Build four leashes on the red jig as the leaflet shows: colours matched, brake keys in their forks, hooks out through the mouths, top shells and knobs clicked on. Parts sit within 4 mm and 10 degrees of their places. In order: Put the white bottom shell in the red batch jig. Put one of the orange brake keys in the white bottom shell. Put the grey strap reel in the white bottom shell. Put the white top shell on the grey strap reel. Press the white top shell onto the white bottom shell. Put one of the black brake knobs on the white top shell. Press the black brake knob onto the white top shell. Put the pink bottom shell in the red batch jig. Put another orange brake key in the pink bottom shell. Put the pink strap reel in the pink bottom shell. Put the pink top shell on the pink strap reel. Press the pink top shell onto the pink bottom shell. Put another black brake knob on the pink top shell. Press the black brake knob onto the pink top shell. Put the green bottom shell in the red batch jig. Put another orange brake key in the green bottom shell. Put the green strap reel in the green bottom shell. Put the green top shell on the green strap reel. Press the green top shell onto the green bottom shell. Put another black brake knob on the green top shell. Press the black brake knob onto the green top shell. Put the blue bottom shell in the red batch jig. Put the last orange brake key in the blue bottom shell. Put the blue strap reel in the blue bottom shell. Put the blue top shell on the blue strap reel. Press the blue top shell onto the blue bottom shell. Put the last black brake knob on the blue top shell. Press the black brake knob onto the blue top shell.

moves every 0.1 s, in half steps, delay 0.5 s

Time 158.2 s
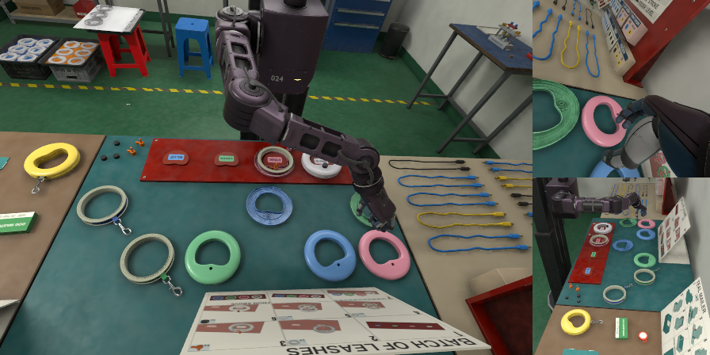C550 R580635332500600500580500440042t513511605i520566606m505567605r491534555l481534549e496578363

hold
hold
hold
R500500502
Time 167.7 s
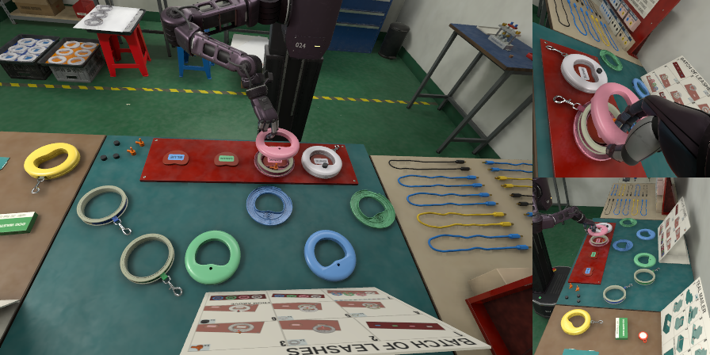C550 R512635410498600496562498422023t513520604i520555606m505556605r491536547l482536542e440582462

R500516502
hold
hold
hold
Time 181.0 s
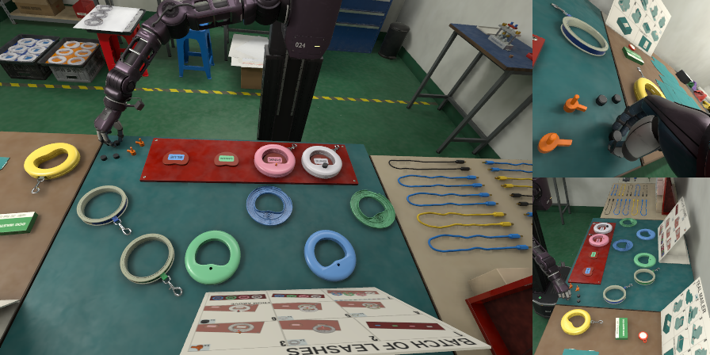C550 R385658412500600501440501420015t513525604i520553605m505553605r492534556l482533550e432584480

R540438495500496500500r500500498l500500498
R567444490500490500500
R591460488500486500500
R605478485500484498500
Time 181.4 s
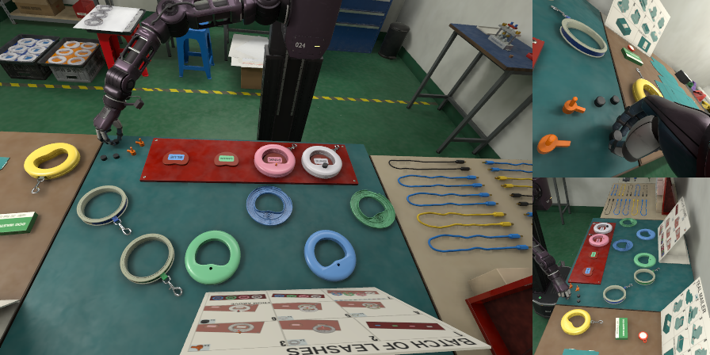C550 R385656412500600501440501420013t512526604i520552605m505552605r492534553l482533548e432583480

R611490482500484498500r500501499l500501499
R611498482500484498500
R609500485500484500500
R611500484502484500500
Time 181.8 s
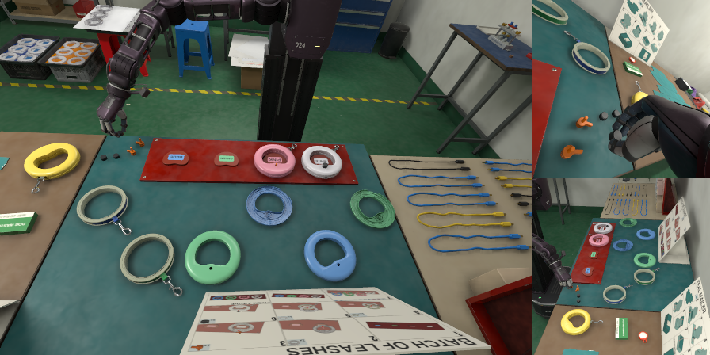C550 R395645410500600500444500417012t513527604i520551605m505551605r492533551l482533546e430577487

R611500484502484498500
R609500483500484498500
R609500483500484500500
R609502483500484500500
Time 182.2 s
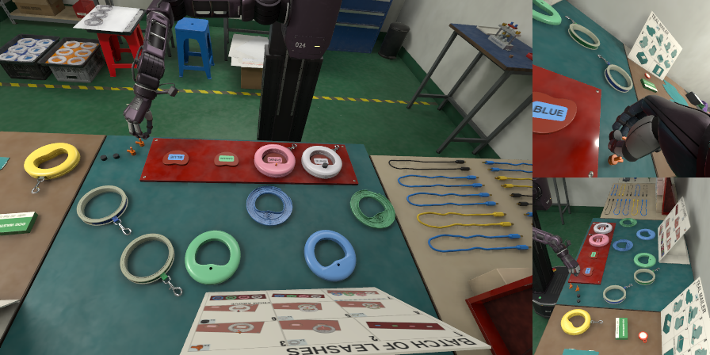C550 R418643407500600500453500411012t513527604i520551605m505551605r492534550l482534545e429575491

R609500483500484498500e510512455
R609500485500484498500
R609498485500482500500
R609500485502482500500
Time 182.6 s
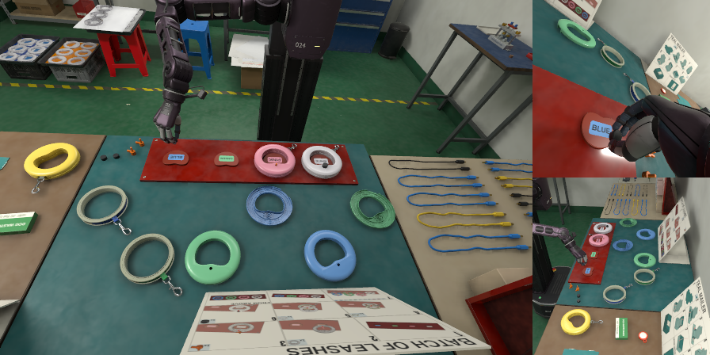C550 R441643403500600500464500407012t513527604i520551605m505551605r492534550l482534545e430576487

R609500483502484500500
R609500483500484500500
R609498483500484500500
R609498485500484500500e544514432
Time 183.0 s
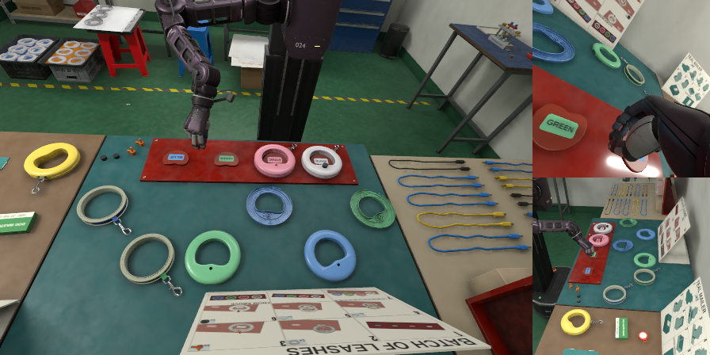C550 R464643400500600500476500403012t513527604i520551605m505551605r492534550l482534545e432579478

R609500485500484500500
R603500485500484500500
R597498486500486498500
R583498489498488498500
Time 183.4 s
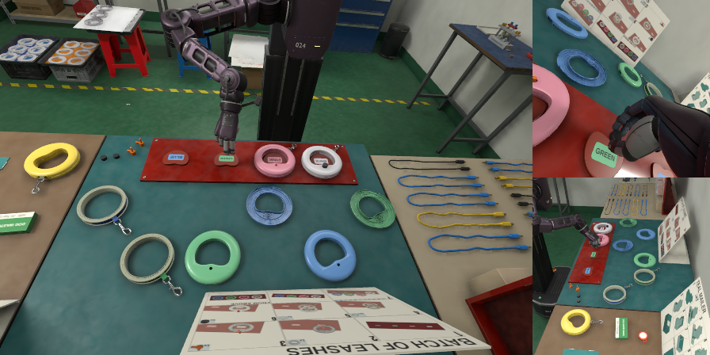C550 R487643396500600501488501401012t513527604i520551605m505551605r492534550l482534545e439584465

R566500492498490500500
R540508497
R518514498500498500500
R506512501
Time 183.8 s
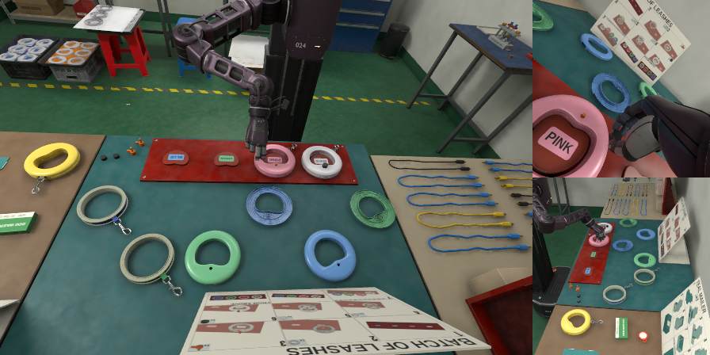C550 R509643392500600501499501400012t513527604i520551605m505551605r492534550l482534545e449588450

hold
hold
Ri499497499m500499500r500501499
hold
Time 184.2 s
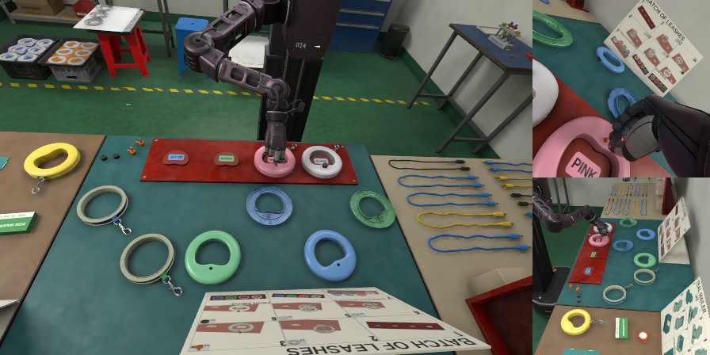C550 R521644391500600500505500400012t513527604i520551605m505551605r492534550l482534545e458591443

hold
R500500502
R498500502
hold
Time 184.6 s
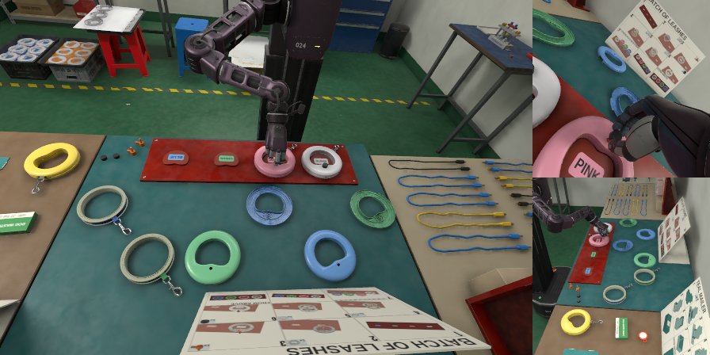C550 R521645391500600501505501400012t513527604i520551605m505551605r492534550l482534545e459592443

hold
hold
R504504502498500502500
R506508501496500504500
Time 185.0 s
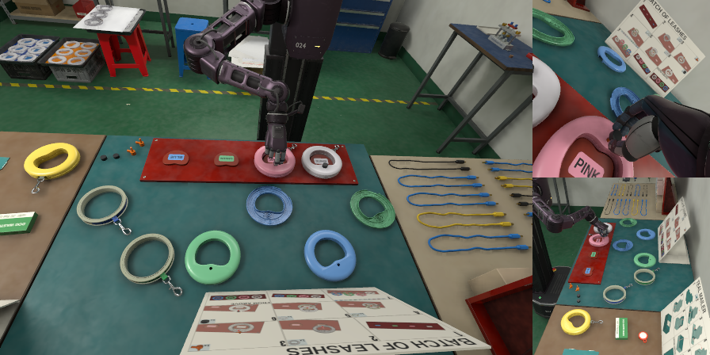C550 R521645391500600501505501400012t513527604i520552605m505552605r492535549l482534545e459592443

R504508502
R502506500
R502506500
R502508502
R502508502e502496498
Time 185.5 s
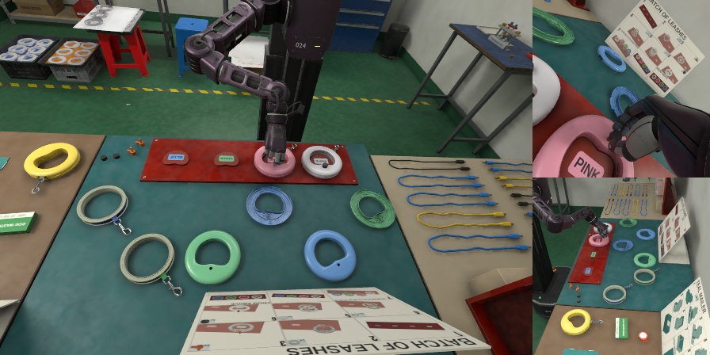C550 R521646391499600500505500400012t513527604i520552605m505552605r492535549l482534545e459592443

R502506502
hold
hold
hold
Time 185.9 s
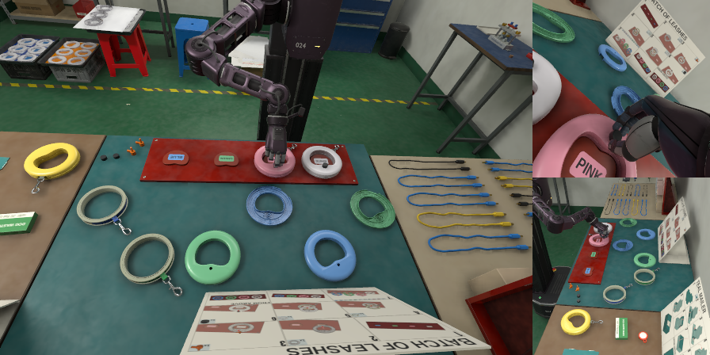C550 R521648391498600499505499400012t513527604i520552605m505552605r492535549l482534545e459593443

R500498502500500502500t501503500i500498500m500499500
Rt500499500i500499500m500499500
R502498502t500498500i500502500m500502500
Rt500496500i500504500m500505500
Rt500494500i500508500m500508500r500500501l500500501
Rm500506500r500499504l500499503
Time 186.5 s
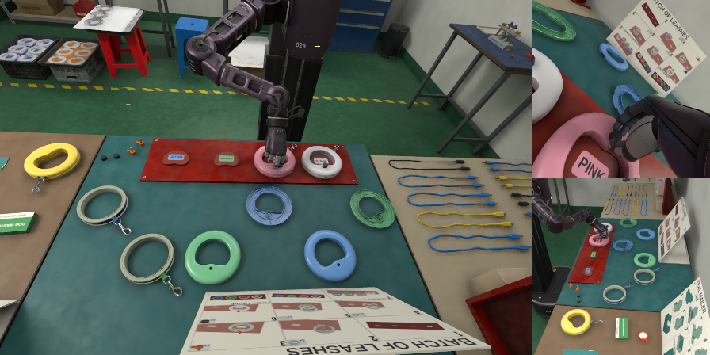C550 R521649391498600499505499400012t513527604i520552605m505552605r492535549l482534545e460593442

Ri500504500
Rr500499504l500499503
Rl501499502
Rr500500502l500500501
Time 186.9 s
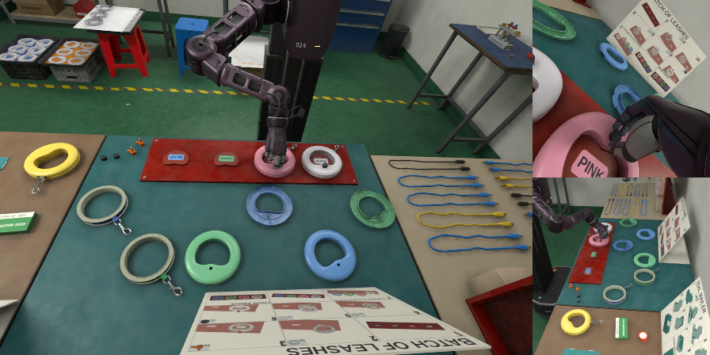C550 R521649391497600499505499400016t513524604i520553605m505554605r492535549l482534545e460593442

Rl500500501
Rl500500501
R502492502r500500501
R502482500
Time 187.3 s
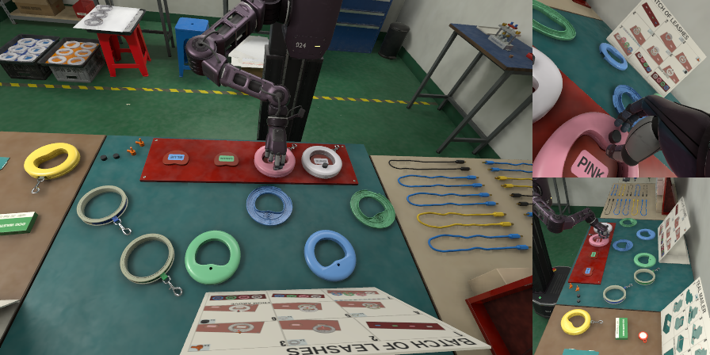C550 R521649391497600499505499400027t513519605i520559605m505559605r492534553l482533548e460593442

R501480494500500498500
R500488482
R502494474502500498500
R502496474502500498500
R502500482500500498500
R501508494
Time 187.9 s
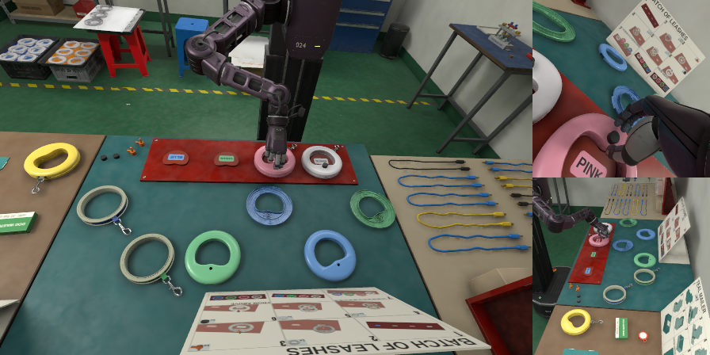C550 R521647390498600499505499400028t513519605i520559605m505559605r492534555l482533550e459592442

R502514500
R502514502
R500516502
R500518502
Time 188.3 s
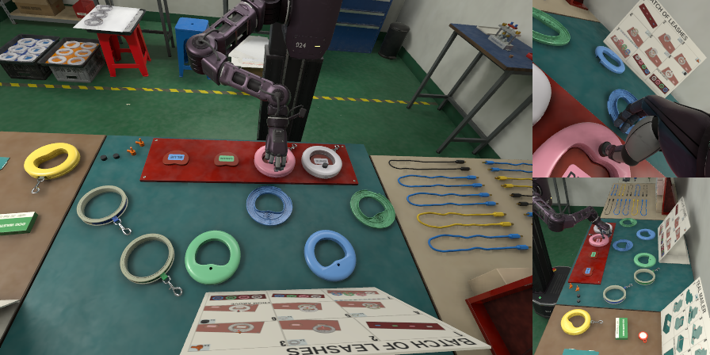C550 R521646385499600500505500400028t513519605i520559605m505559605r492534556l482533550e461591441

R500518502
R500518502
R500516502t501499501
R500512502
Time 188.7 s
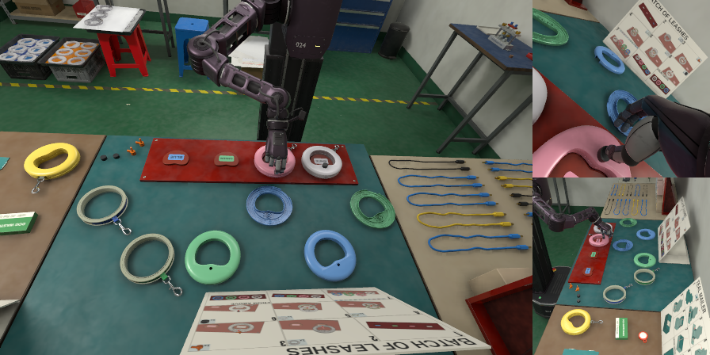C550 R522647385500600500505500400028t512519604i520559605m505559605r492534556l482533550e461592441

R500504500
R500494500500500500500t502498501
R500482502
R500472502t500499500
R502472502t499500499
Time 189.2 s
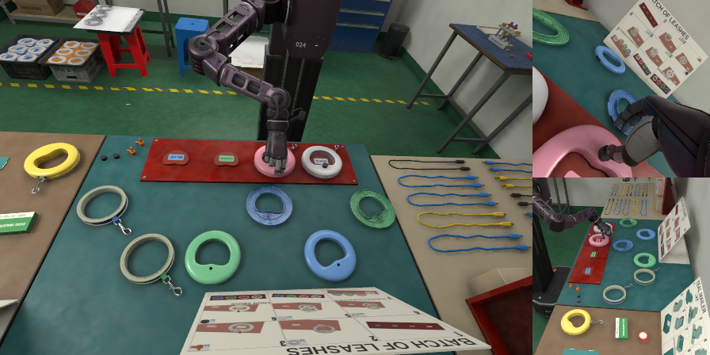C550 R522647385500600500505500400027t512520604i520559605m505559605r492534556l482533550e461592441

R502480502
R502490502
hold
R502498502
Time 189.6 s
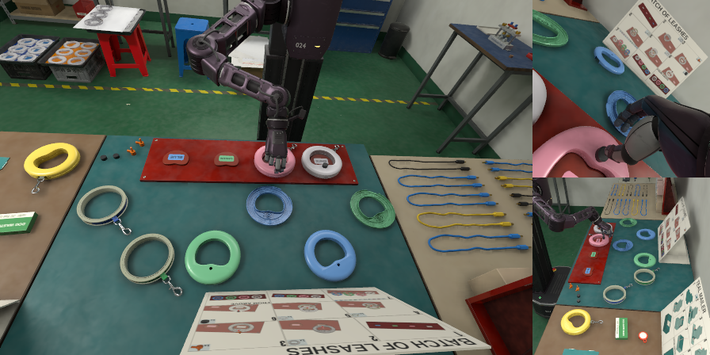C550 R521645385500600500505500400029t514518605i520559605m505559605r492534556l482533550e461592441

Rt500501500
hold
R510498499500498500500t500494500i500507500m500507500
R524498496500494500500
